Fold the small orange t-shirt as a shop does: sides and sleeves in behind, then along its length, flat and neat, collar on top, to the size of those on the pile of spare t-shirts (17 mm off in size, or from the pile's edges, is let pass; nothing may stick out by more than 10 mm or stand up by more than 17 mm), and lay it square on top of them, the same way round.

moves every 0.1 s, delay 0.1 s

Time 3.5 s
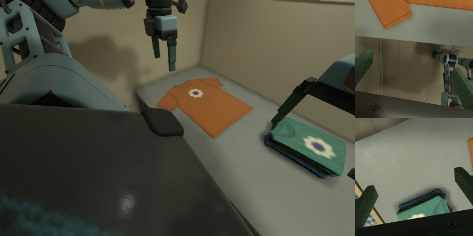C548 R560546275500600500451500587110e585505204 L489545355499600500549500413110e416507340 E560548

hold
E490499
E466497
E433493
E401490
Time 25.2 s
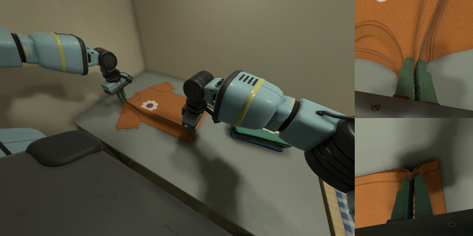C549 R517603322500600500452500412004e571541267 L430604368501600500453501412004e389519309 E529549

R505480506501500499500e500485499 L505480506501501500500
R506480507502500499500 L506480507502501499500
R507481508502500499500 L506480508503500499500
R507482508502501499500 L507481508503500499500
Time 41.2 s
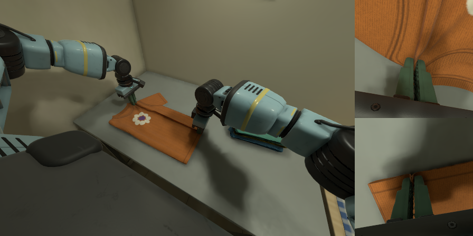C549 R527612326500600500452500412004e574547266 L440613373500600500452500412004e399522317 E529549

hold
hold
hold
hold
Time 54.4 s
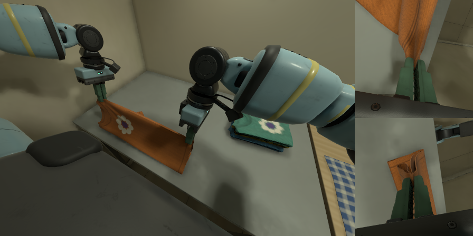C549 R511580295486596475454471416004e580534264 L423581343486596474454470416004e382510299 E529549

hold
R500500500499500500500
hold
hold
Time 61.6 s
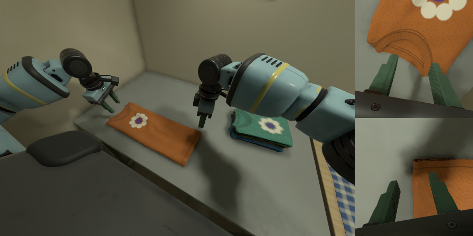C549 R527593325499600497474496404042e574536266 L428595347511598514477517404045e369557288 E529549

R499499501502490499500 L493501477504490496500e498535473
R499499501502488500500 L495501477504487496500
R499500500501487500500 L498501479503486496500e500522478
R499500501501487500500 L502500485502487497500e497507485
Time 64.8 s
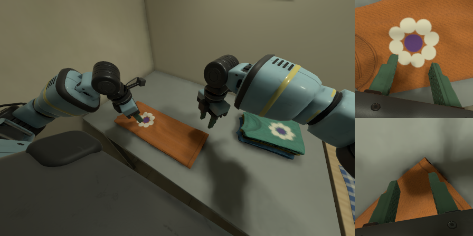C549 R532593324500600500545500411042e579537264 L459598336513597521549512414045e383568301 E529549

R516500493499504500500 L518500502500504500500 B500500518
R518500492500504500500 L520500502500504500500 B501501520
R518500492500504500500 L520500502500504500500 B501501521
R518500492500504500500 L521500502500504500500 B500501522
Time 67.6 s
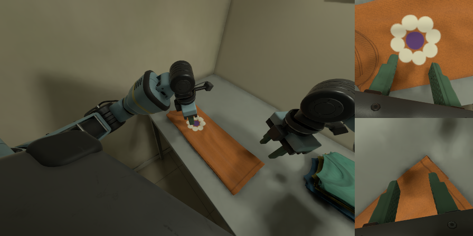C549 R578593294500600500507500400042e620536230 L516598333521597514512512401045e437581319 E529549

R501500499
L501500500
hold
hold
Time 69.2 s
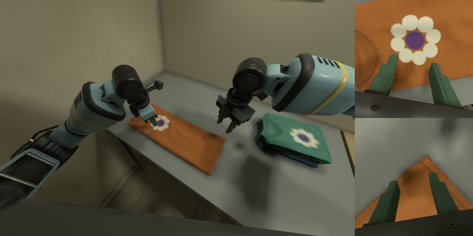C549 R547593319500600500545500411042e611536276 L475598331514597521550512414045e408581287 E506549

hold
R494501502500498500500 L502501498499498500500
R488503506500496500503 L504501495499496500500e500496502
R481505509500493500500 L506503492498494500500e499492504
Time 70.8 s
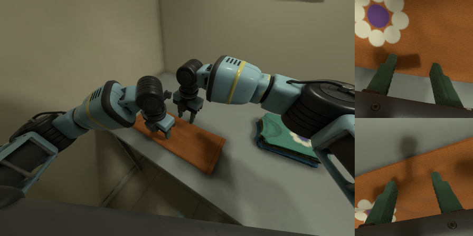C549 R510601336499600498580500440049e573541291 L486603316505599509580502440048e411569294 E506549

R485503507500495500500 L505502494498495500500e502494503
R492501504500497500500 Le501496502
hold
hold
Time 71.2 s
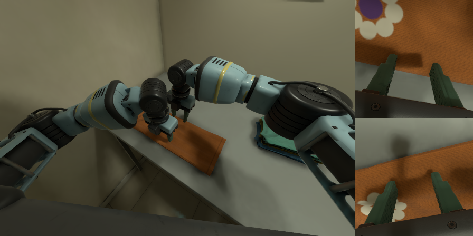C549 R504602338499600497584499445049e565543292 L488603313504600507584500445048e412566296 E506549

hold
hold
R500503500 L500504500
R500507500 L500507500e498497500
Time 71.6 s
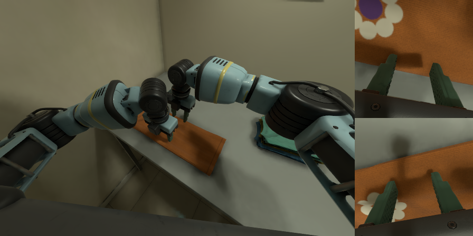C549 R504602338499600497584500445049e565543292 L488603313504600507584500445048e412566296 E506549

R501511500 L500510500e497495500
R501512500 L500511500e497496500
R501512500 L500512500
R500511500 L500511501
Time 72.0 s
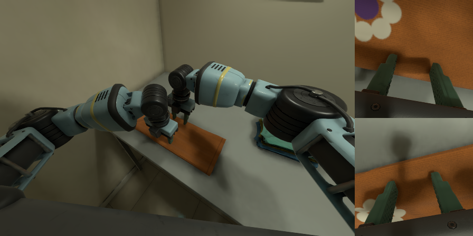C549 R504607338499600497584500445049e565545292 L488608313504600507584500445048e411565296 E506549

R500510500 L500510500
R500508500 L500508500
R500505500 L500505500
hold
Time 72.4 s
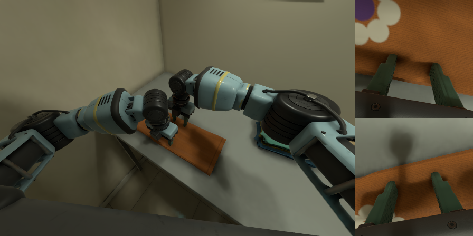C549 R504611338499600497584500445049e564547291 L488612313504600507584500445048e411567295 E506549

hold
hold
R501502500 L500502501
R501504500 L500504500
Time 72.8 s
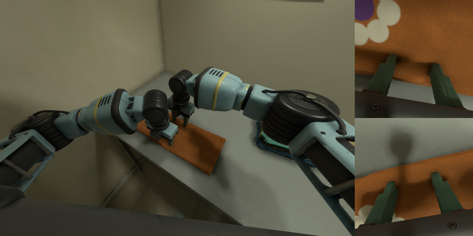C549 R504611338499600497584500445049e564548292 L488612313504600507584500445048e411567295 E506549

R500504500 L500504500
hold
hold
hold
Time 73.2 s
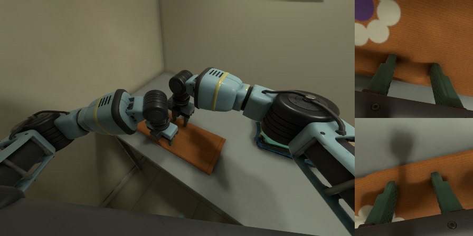C549 R504611339498600498584500445049e564548292 L488613314504600507584500445048e411568295 E506549

R500504500500500500490 L500503500499500500490
R500504500500500500490 L500503500499500500490
hold
L499503501500500500503
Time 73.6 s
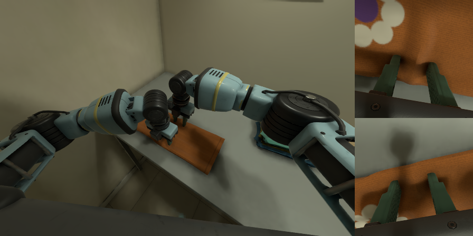C549 R504611339498600498584500445040e564548292 L488613314505600507584500445038e411568295 E506549

R501503500500500500490 L500503501500500500492
R501503500500500500490 L500503500500499500490
hold
hold
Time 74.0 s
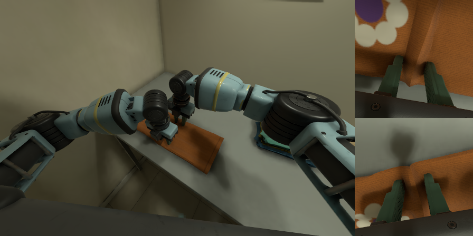C549 R505611338498600498584500445030e565548292 L488613314505600507584500446031e411568295 E506549

R500504500500500500492 L499504500500500501490
L499504500500500501490
L500503500
hold
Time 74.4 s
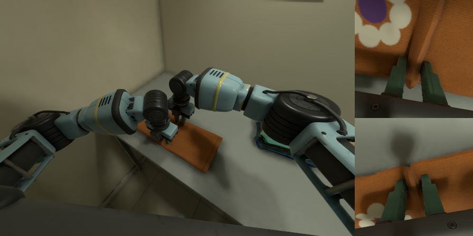C549 R505611338498600498584500445022e565548292 L488613314504600507584500446021e411568295 E506549

L500504500500500500503
R500504500499500500492 L500503500500500500493
L500503500500500500490
hold
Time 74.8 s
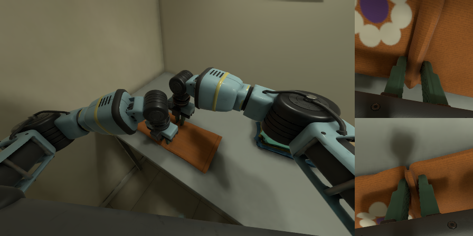C549 R505611338498600498584500445015e565548292 L488613314504600507584501446015e411568295 E506549

hold
R500504500500500500493 L499504501499500500493
R500504500500500500493 L499504501499500500493
R500504501
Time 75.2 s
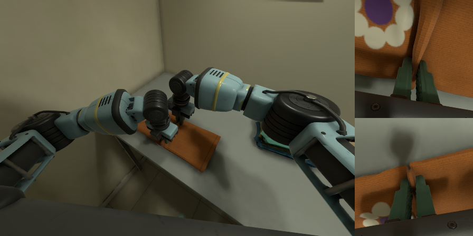C549 R505611338498600498584500445008e565548292 L488613314504600507584500446008e411568295 E506549

hold
hold
hold
hold
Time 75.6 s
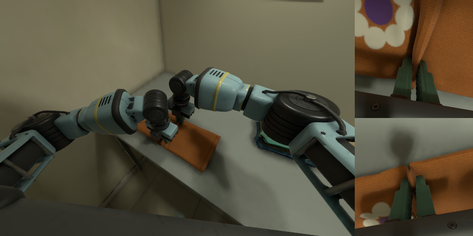C549 R505611339498600498584500445008e565548292 L488613314504600507584500446008e411568295 E506549

hold
hold
hold
hold
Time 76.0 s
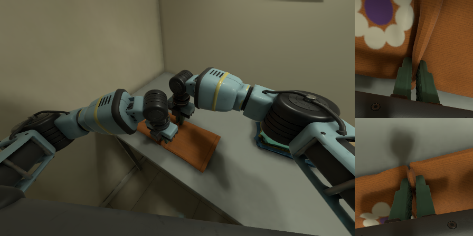C549 R505611339498600498584500445008e565548292 L488613314504600507584500446008e411568295 E506549

hold
hold
hold
hold
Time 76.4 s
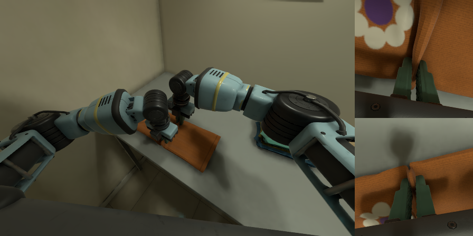C549 R505611339498600498584500445008e565548292 L488613314504600507584500446008e411568295 E506549

hold
hold
hold
hold
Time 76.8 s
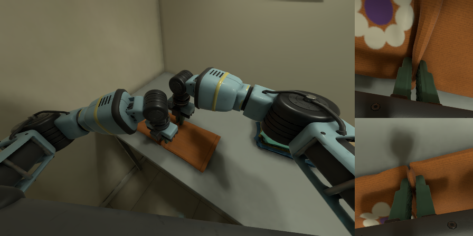C549 R504611339498600498584500445008e565548292 L488613314504600507584500446008e411568295 E506549

hold
hold
hold
hold
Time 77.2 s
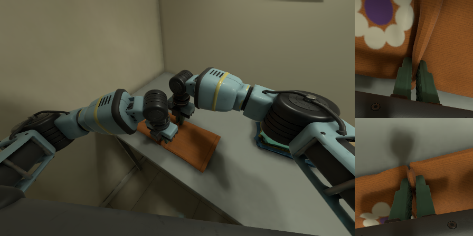C549 R504611339498600498584500445008e565548292 L488613314504600507584500446008e411568295 E506549

hold
hold
hold
hold
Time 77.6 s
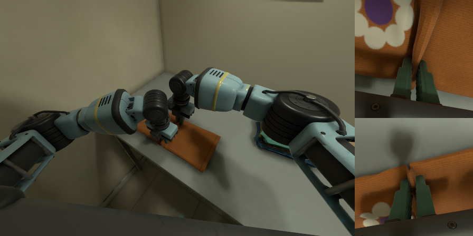C549 R504611339498600498584500445008e565548292 L488613314504600507584500446008e411568295 E506549

hold
hold
hold
hold
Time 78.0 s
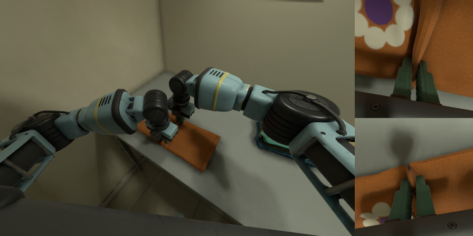C549 R504611339498600498584500445008e565548292 L488613314504600507584500446008e411568295 E506549

hold
hold
hold
hold
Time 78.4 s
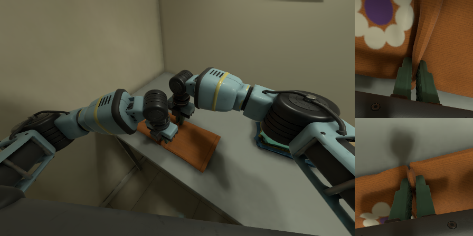C549 R504611339498600498584500445008e565548292 L488613314504600507584500446008e411568295 E506549

hold
hold
hold
hold
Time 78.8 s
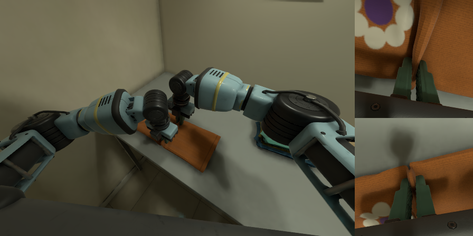C549 R504611339498600498584500445008e565548292 L488613314504600507584500446008e411568295 E506549

hold
hold
hold
hold
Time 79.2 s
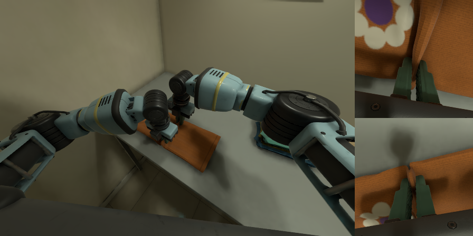C549 R504611339498600498584500445008e565548292 L488613314504600507584500446008e411568295 E506549

hold
hold
hold
hold
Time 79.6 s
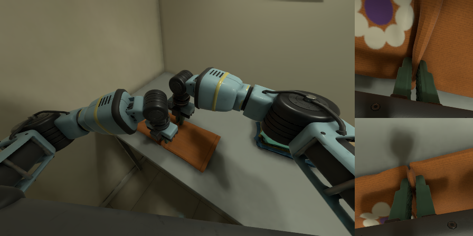C549 R504611339498600498584500445008e565548292 L488613314504600507584500446008e411568295 E506549

hold
hold
hold
hold
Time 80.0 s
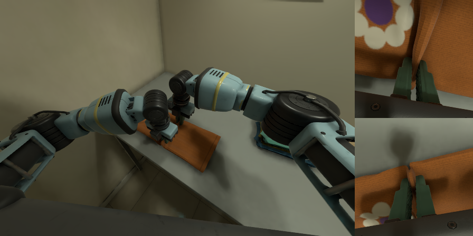C549 R504611339498600498584500445008e565548292 L488613314504600507584500446008e411568295 E506549

hold
R500502500 L500501500
R500499500 L500498500
R500495501 L500495501
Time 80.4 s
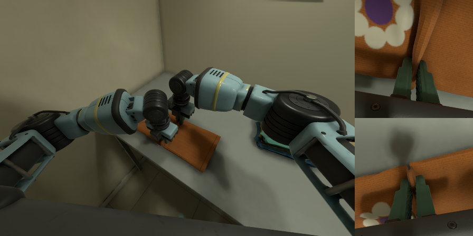C549 R505611338498600497584500445008e565548292 L488612313504600507584500446008e411568295 E506549

R500491501 L500491500
R500487500 L500487500
R500484500 L500484500
R500483500 L500483499
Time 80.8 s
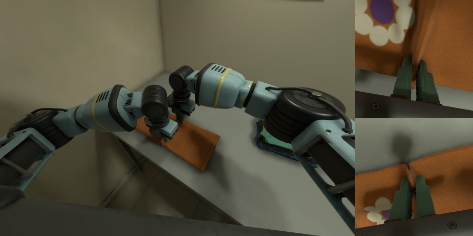C549 R505607338498600498584500445008e565546292 L488608314504600507584500446008e411566296 E506549

R500482500 L500482499
R500482500 L499482500e500487504
R500482500e500487500 L500482500e499481505
R500482500 L500482500e499477505
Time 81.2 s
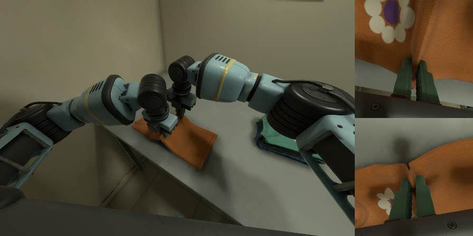C549 R505600338498600498584500445008e566542292 L488601313504600507584500446008e411562297 E506549

R500482500 L500481499
R500482500 L499482499
R500482500 L500482500e499485502
R500482500 L500482500e500476503
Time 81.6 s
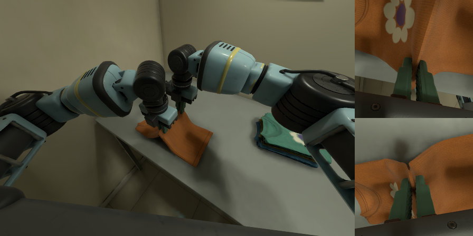C549 R505591338498600497584500445008e566537292 L488592313504600507584500446008e411554299 E506549

R500482500 L500482500
R500483500 L500482499500501500500
R500482501 L500482499e500483501
R500482500 L500482500e498477500
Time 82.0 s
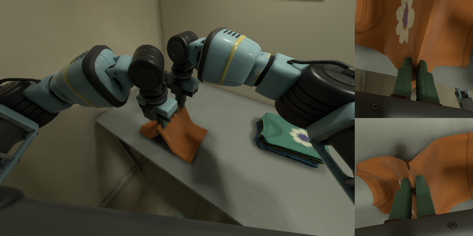C549 R505582338498600498584500445008e565533291 L488584313504600507584500445008e411547299 E506549

R500482499 L500482500e500479500
R500482500 L500482500500500501500
R500482500501500501500 L500482500e502482500
R500481500 L500481500501500501500e501478499
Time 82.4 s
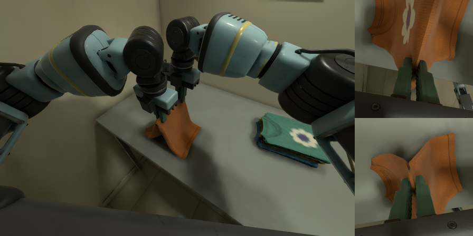C549 R505575338498600498584500445008e564529291 L488576313504600507584501445008e411538300 E506549

R501482500501500501500 L500482499501500502500e502480499
R500482500501500502500 L500482499501500502500
R500482501501500502500e502496499 L500482500501500502500e504482498
R500481501501500502500e502489498 L500482500502500502500e503478496
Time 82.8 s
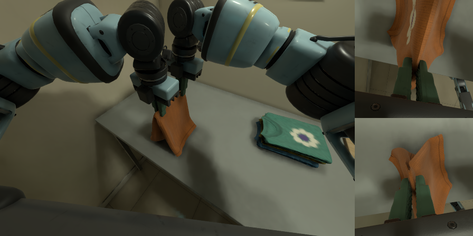C549 R505566338495600500584504446008e565525290 L488567313501600508584504445008e412530299 E506549

R500483500501500502500e503487497 L500482500502500502500e504481497
R500483500502500502500 L500483499501500502500e505485498
R500484500502500502500 L501483500501500502500e504483497
R500487500501500502500 L500487500501500502500e503482496
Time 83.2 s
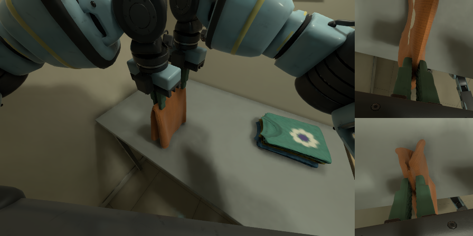C549 R505560338493600501584507446008e566521289 L488561313499599511584507445008e414522298 E506549

R500488500 L500489500e502482495
R500491500500500501500 L500491500501500501500e502489497
R500494500 L499494500
L500497500
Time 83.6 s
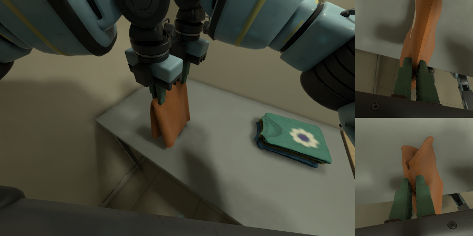C549 R505554338490600502584509446008e566519289 L488555313496599512583510446008e415515297 E506549

R500500500501500500500 L500499500
R500500500
hold
hold
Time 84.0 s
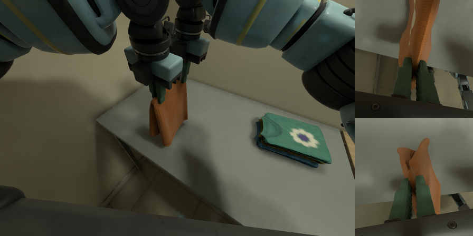C549 R505554338490599503584510446008e567518289 L488555313496599512583510446008e415515297 E506549

hold
hold
hold
hold
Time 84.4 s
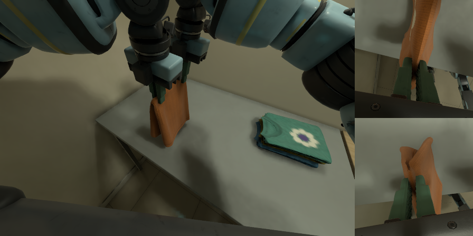C549 R505554338490599503584510446008e567518289 L488555313496599512583510446008e415515297 E506549

hold
hold
hold
hold
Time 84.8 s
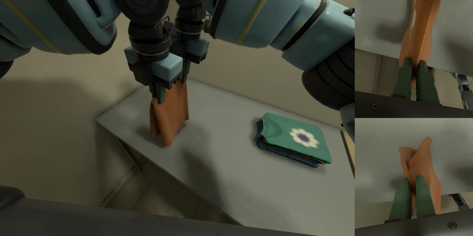C549 R505554338490599503584510446008e567518289 L488555313496599512583510446008e415515297 E506549

hold
R499500501500500501500 L499499500501499501500
R497499501501499502500 L498499500501498502500
R495498502502498503500 L497499501502498503500
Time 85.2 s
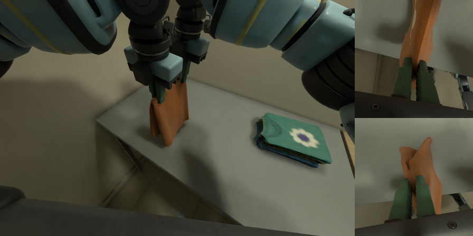C549 R504554339489599503584511446008e567519289 L487555313495599513584511447008e415514296 E506549

R493498503502497504500 L496498501502497504500e501488496
R492498504503496505500 L495497501503496505500e504484495
R490497504503495505500 L494497502503496505500e503486495
R490497505503495506500 L494498502503495506500
